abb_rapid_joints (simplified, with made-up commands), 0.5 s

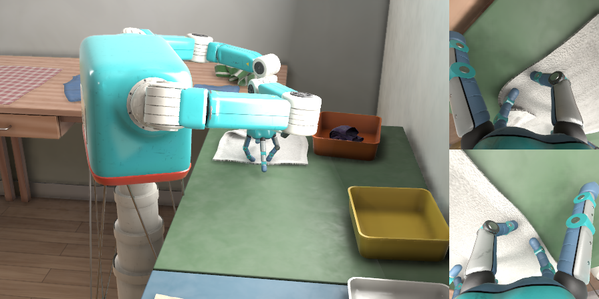R joints 83 24 -79 101 81 -83 -73, 374 -5 815, 0 1 -100, -97 23 0, 31, tips 0 -23 123, 95 0 110, 0 22 123, -96 0 109. L joints 65 51 -63 101 -102 88 47, 469 218 815, 1 -1 -100, 97 -23 1, 31, tips 0 22 123, 96 0 108, 0 -22 123, -96 0 108. Torso joints 376. Base. Camera -155 -1454 1545, 25 87 -42, 96 -28 0
T_ROB_R: MoveAbsJ [83.0,23.8,-79.5,100.9,80.8,-83.3,-73.1], v10, fine, tool0;
T_ROB_R: g_MoveTo 31.3;
T_ROB_R: Set_thumb [0.0,-22.6,122.9];
T_ROB_R: Set_index [94.6,0.0,110.0];
T_ROB_R: Set_middle [0.0,22.0,122.7];
T_ROB_R: Set_ring [-96.0,0.0,108.6];
T_ROB_L: MoveAbsJ [65.3,51.5,-62.9,100.7,-102.0,88.1,47.2], v10, fine, tool0;
T_ROB_L: g_MoveTo 30.8;
T_ROB_L: Set_thumb [0.0,22.1,123.2];
T_ROB_L: Set_index [96.2,0.0,108.1];
T_ROB_L: Set_middle [0.0,-22.1,122.9];
T_ROB_L: Set_ring [-96.0,0.0,108.5];
Set_torso [376.4];
Set_base [0.0,0.0,0.0];

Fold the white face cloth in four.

T_ROB_R: MoveAbsJ [82.9,23.7,-79.7,100.7,80.7,-83.1,-73.1], v10, fine, tool0;
T_ROB_R: g_MoveTo 22.9;
T_ROB_R: Set_thumb [0.0,-18.6,122.9];
T_ROB_R: Set_index [96.8,0.0,107.9];
T_ROB_R: Set_middle [0.0,18.1,122.7];
T_ROB_R: Set_ring [-95.9,0.0,108.7];
T_ROB_L: MoveAbsJ [65.2,51.4,-63.1,100.5,-102.0,88.1,47.1], v10, fine, tool0;
T_ROB_L: g_MoveTo 20.0;
T_ROB_L: Set_thumb [0.0,16.1,123.5];
T_ROB_L: Set_index [95.7,0.0,108.9];
T_ROB_L: Set_middle [0.0,-16.9,123.2];
T_ROB_L: Set_ring [-96.1,0.0,108.4];
Set_base [-0.1,0.0,0.0];
